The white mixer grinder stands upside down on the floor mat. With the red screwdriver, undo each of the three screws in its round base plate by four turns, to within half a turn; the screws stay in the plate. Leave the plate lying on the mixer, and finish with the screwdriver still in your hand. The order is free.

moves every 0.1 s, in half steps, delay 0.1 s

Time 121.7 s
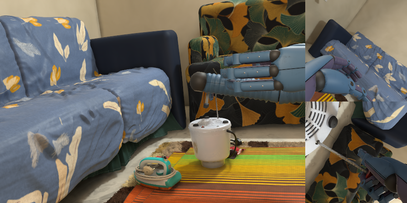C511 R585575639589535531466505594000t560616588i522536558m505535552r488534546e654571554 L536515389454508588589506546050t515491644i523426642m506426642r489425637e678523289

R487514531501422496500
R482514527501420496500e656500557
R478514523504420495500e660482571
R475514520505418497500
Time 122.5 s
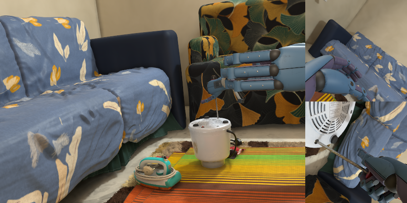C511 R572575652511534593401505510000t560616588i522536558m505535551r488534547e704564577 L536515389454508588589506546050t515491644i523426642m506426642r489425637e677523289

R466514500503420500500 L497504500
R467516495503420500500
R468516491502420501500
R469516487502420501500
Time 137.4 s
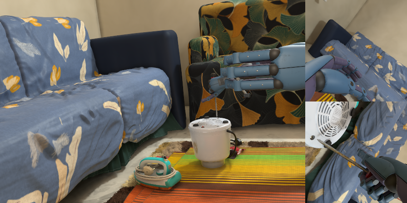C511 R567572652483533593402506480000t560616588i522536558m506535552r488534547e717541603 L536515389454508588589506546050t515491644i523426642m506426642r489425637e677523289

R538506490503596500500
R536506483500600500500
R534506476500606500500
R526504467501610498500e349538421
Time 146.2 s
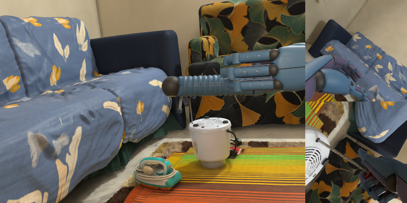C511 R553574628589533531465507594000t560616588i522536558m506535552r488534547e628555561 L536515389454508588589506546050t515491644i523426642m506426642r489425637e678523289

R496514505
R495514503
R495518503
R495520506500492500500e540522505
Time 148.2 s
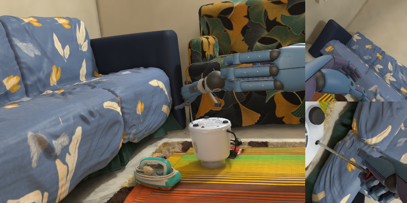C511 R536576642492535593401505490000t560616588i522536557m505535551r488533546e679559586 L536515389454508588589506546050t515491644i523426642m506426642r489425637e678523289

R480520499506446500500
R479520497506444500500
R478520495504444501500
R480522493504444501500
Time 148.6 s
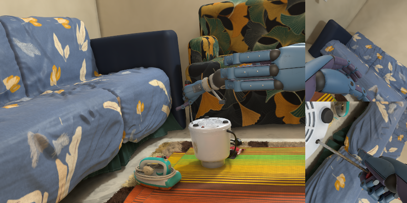C511 R530575641458534584411506454000t560616588i522536557m505535551r488533546e687546602 L536515389454508588589506546050t515491644i523426642m506426642r489425637e678523289

R479520490504444501500
R481520489503444503500
R482522487503444503500
R483522486503444503500e505398559
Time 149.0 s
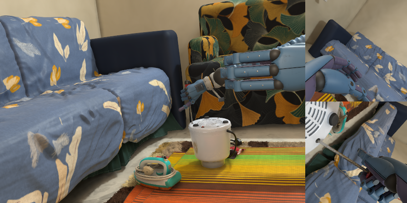C511 R524575637430534563435506424000t560616588i522536557m505535551r488534546e687524619 L536515389454508588589506546050t515491644i523426642m506426642r489425637e678523289

R485522484503444503500
R488522480502444501500
R490522481500444503500
R491522479500446503500
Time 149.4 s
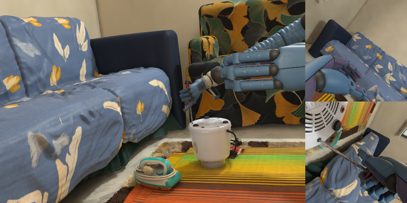C511 R520575632411534532468506405000t560616588i522536558m505535551r488534546e678508627 L536515389454508588589506546050t515491644i523426642m506426642r489425637e677523289

R493522481502446504500
R493522481502446504500
R496522480502446504500
R498524480502446504500
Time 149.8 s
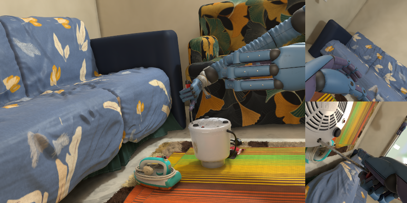C511 R519575626406534496506506400000t560616588i522536558m505535551r488533546e667506626 L536515389454508588589506546050t515491644i523426642m506426642r489425637e678523289

R500524482500446506500
R499524486499452504500
R499524489499462504500
R498508493500476506500
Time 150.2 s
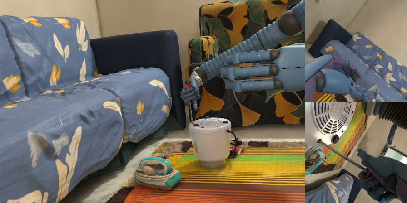C511 R519575620413534464540505408000t560616588i522537558m505535552r488533546e651507621 L536515389454508588589506546050t515491644i523426642m506426642r489425637e678523289

R498488499e550450540
R495482509499514504500e592444555
R493488520499540504500e628448562
R499508528499562502500
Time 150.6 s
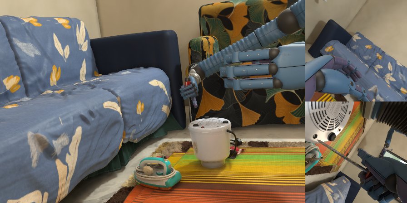C511 R519572621412533466538506408000t560616588i522537558m506535552r488533547e649505622 L536515389454508588589506546050t515491644i523426642m506426642r489425637e678523289

R501508533499578502500
R504504535500582500500
R510506532500576500500
R513506527499570502500
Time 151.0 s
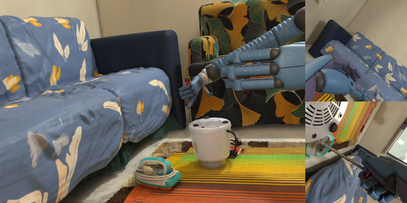C511 R519572629407533515486506401000t560616588i522537558m506535552r488533547e671505628 L536515389454508588589506546050t515491644i523426642m506426642r489425637e678523289

R515508526500568500500
R515508523500564500500
R515506516500558500500
R520510514500556500500e578582459
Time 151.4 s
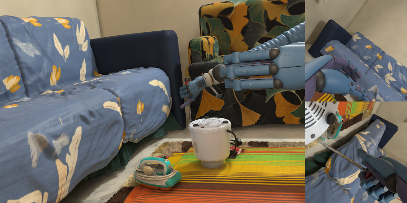C511 R523572636423533555443506418000t560616588i522537558m506535552r488533547e683512626 L536515389454508588589506546050t515491644i523426642m506426642r489425637e678523289

R518506516500556500500e564588450
R521510515500564500500e546600434
R528508513502578501500
R536508510503592500500
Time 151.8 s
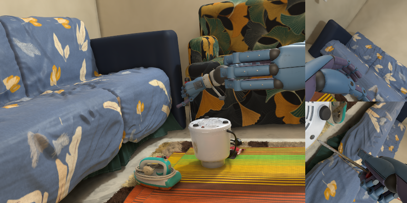C511 R528572640453533582414506449000t560616588i522537558m506535552r488533547e688532614 L536515389454508588589506546050t515491644i523426642m506426642r489425637e678523289

R543508505501602498500e455604393
R544506498500608500500e419586391
R542506488502612501500e391566391
R538506477503616500500e369540398
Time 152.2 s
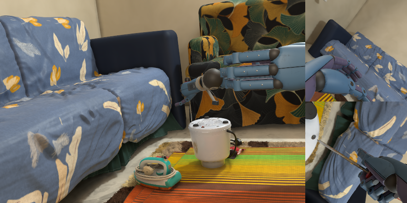C511 R541572642518534592402506517000t560616588i522537558m506535552r488533547e676555590 L536515389454508588589506546050t515491644i523426642m506426642r489425637e678523289

R531506466501616498500e354512409
R523506461501612498500e355492420
R511506462501594498500e375486425 L499504502
R505508470500572497500e409482446
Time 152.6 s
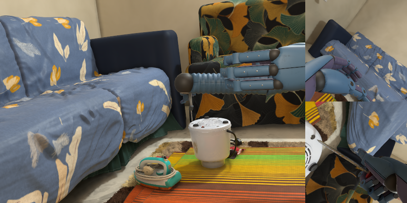C511 R551572633579533552443506582000t560616588i522537558m506535552r488533547e644560569 L536515389454508588589506546050t515491644i523426642m506426642r489425637e678523289

R499506483498540499500
R495506496500516500500
hold
R495506503
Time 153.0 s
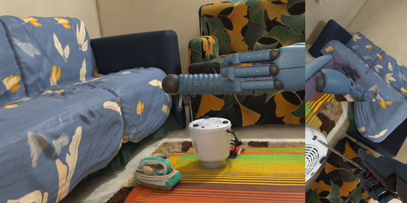C511 R553572628589533531465506594000t560616588i522537558m506535552r488533547e628556560 L536515389454508588589506546050t515491644i523426642m506426642r489425637e678523289

hold
R495506503 L499504502
R495512503
R496520505
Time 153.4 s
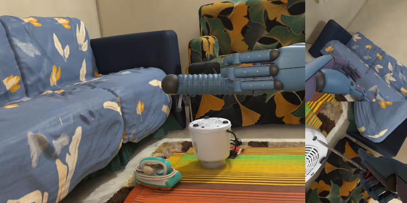C511 R552572628589533531466506594000t560616588i522537558m506535552r488533547e628556560 L536515389454508588589506546050t515491644i523426642m506426642r489425637e678523289

R496522505
R495520503
R495516503
R496518505
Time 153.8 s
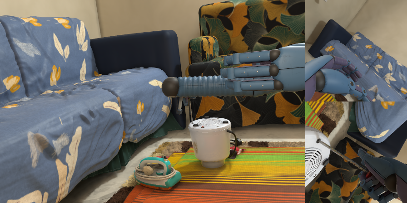C511 R552575628589533531466506594000t560616588i522537558m506535552r488533547e627556560 L536515389454508588589506546050t515491644i523426642m506426642r489425637e678523289

R495518506500490500500
R494518513498472499500 L497504503
R492516522500452497500
R489516528501434496500
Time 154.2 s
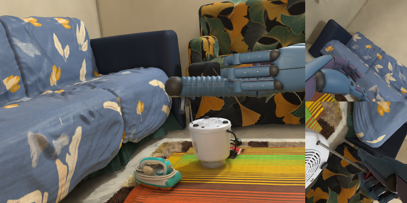C511 R551575631584535542453506588000t560616588i522536558m505535552r488533546e631558560 L536515389454508588589506546050t515491644i523426642m506426642r489425637e678523289

R485516530501424496500
R481516528503420497500e651520576
R476516525504418495500
R473516519504418495500
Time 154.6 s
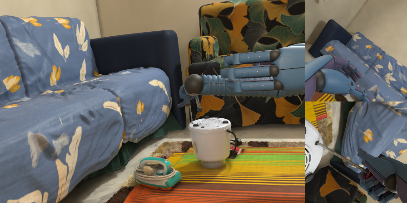C511 R546576638550535579415506552000t560616588i522536558m505535551r488534546e654564569 L536515389454508588589506546050t515491644i523426642m506426642r489425637e678523289

R471516515505418497500
R470516511504418498500e632446610
R468516507504416498500e621424620
R467516501506416500500e607404624
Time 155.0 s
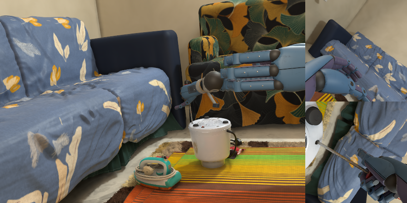C511 R537575642498535594400506496000t560616588i522536558m505535551r488534546e676559586 L536515389454508588589506546050t515491644i523426642m506426642r489425637e678523289

R469516497504416501500
R467518493503416500500
R472518492502424501500
R481518492502438501500
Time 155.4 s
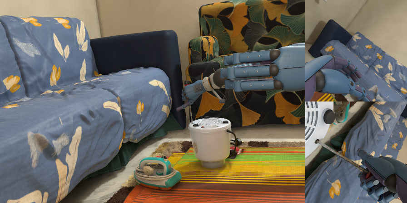C511 R527575639447534578419507442000t560616588i522536558m505535551r488534547e688538609 L536515389454508588589506546050t515491644i523426642m506426642r489425637e678523289

R485518490502448501500
R484518489502452501500
R485518487500450503500
R486516485500446503500e504424538
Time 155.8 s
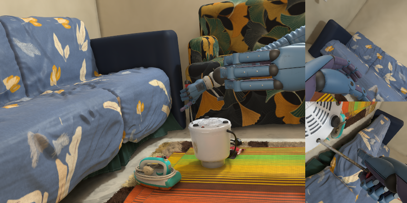C511 R522575636423534554445507417000t560616588i522536558m505535551r488534547e684516624 L536515389454508588589506546050t515491644i523426642m506426642r489425637e678523289

R487518484502442501500e505446525
R488518477502434501500
R491518474502424501500
R495520472500418503500
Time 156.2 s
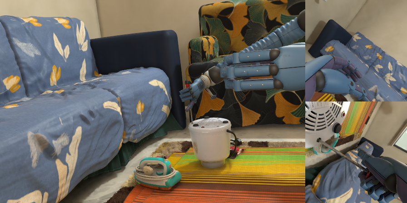C511 R519575629407534516485506401000t560616588i522536558m505535552r488533546e674506627 L536515389454508588589506546050t515491644i523426642m506426642r489425637e678523289

R497520473500420503500
R498520477502432501500
R499518483502446501500
R499504492500468503500
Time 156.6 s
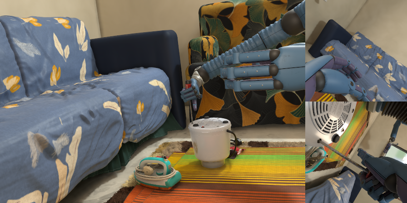C511 R519575621412534468536506407000t560616588i522537558m506535552r488533546e654507622 L536515389454508588589506546050t515491644i523426642m506426642r489425637e678523289

R497488500
R494484513500518503500e595446555
R492492522500546503500e631446562
R499506528499566502500
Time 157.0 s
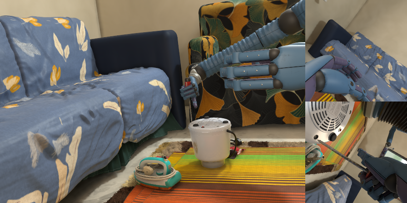C511 R519572621411533469535507407000t560616588i522537558m506535552r489533547e651506622 L536515389454508588589506546050t515491644i523426642m506426642r489425637e678523289

R503506534499578502500
R507506535500582500500
R512504532500578500500
R513504527500574500500
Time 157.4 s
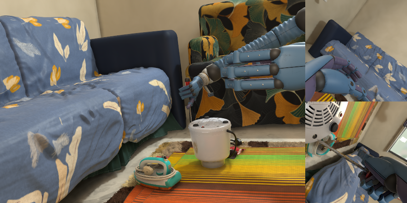C511 R519572630408533519482507402000t560616588i522537558m506535552r489533547e672505628 L536515389454508588589506546050t515491644i523426642m506426642r489425637e678523289

R515506526500570500500
R514506520500564500500
R517508517500558500500 L498506499
R518508516500558500500e570582458
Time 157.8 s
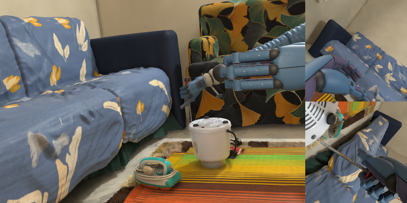C511 R523572636427533559439507421000t560616588i522537558m506535552r489533547e684513625 L536515389454508588589506546050t515491644i523426642m506426642r489425637e678523289

R521508515500562500500
R528508513500574500500
R534504513502588501500
R539508507502598501500e472600410
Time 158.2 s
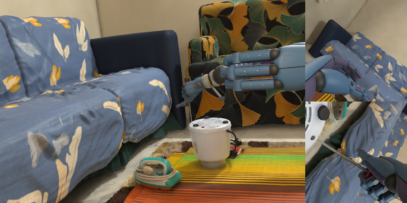C511 R530572641462534586410506457000t560616588i522537558m506535552r489533547e688534612 L536515389454508588589506546050t515491644i523426642m506426642r489425637e678523289

R541508501503602500500
R541504493503606500500
R538506483501612498500 L499504502
R533506473501614498500e367528410
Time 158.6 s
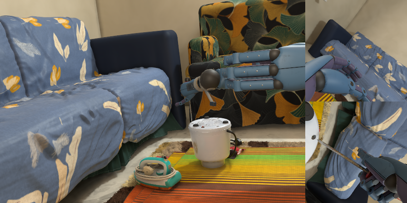C511 R543572641528534590404506528000t560616588i522537558m506535552r489533547e672554591 L536515389454508588589506546050t515491644i523426642m506426642r489425637e678523289

R527506465501614498500e358500423
R518504463501604498500e368490424
R507504467500584500500e390494416
R500508476500556500500e431500436 L499504502
